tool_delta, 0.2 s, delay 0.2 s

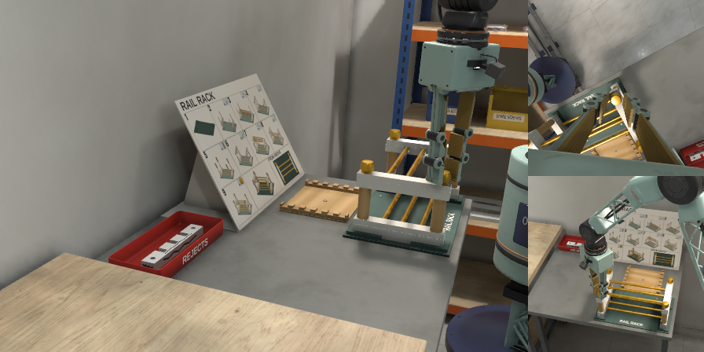R 359 347 1085, 0 100 0, -85 0 -53, 37. Base. Camera 1316, 1 32 95, 100 -3 0

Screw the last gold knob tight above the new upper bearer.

R500500500500500422500 B500500500
